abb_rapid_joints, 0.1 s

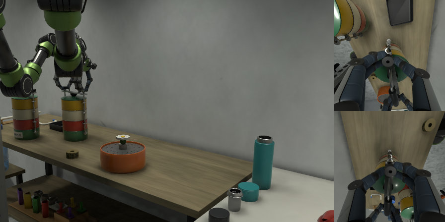R joints -49 47 61 -25 -77 -142, 567 277 1068, 0 0 -100, -99 -17 0, 18, tips 0 -18 145, 12 17 146, -12 17 146. L joints 28 22 104 27 -95 146, 568 426 1065, 0 -1 -100, 96 -28 0, 16, tips 0 16 146, 12 -15 147, -12 -19 147. Torso joints 705. Base. Camera -538 -1051 1322, 79 58 -21, 60 -80 2
T_ROB_R: MoveAbsJ [-49.5,47.1,61.5,-25.0,-76.8,-141.6], vmax, fine, tool0;
T_ROB_R: g_MoveTo 17.8;
T_ROB_R: Set_thumb [0.0,-17.6,144.9];
T_ROB_R: Set_index [11.5,17.4,146.3];
T_ROB_R: Set_middle [-11.5,17.1,146.3];
T_ROB_L: MoveAbsJ [28.2,22.4,104.5,27.1,-95.3,145.9], vmax, fine, tool0;
T_ROB_L: g_MoveTo 16.3;
T_ROB_L: Set_thumb [0.0,16.4,145.5];
T_ROB_L: Set_index [11.5,-15.3,146.8];
T_ROB_L: Set_middle [-11.5,-18.7,146.6];
Set_torso [705.2];
Set_base [0.0,0.0,0.0];

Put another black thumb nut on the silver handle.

T_ROB_R: MoveAbsJ [-49.5,46.9,61.1,-25.1,-76.4,-141.4], vmax, fine, tool0;
T_ROB_R: g_MoveTo 2.8;
T_ROB_R: Set_thumb [0.0,-7.6,141.1];
T_ROB_R: Set_index [11.5,8.2,144.0];
T_ROB_R: Set_middle [-11.5,9.4,143.7];
T_ROB_L: MoveAbsJ [28.3,22.4,104.4,27.1,-95.2,145.8], vmax, fine, tool0;
T_ROB_L: g_MoveTo 1.7;
T_ROB_L: Set_thumb [0.0,6.0,142.1];
T_ROB_L: Set_index [11.5,-10.2,145.4];
T_ROB_L: Set_middle [-11.5,-7.3,142.9];
Set_base [0.0,-0.1,0.0];
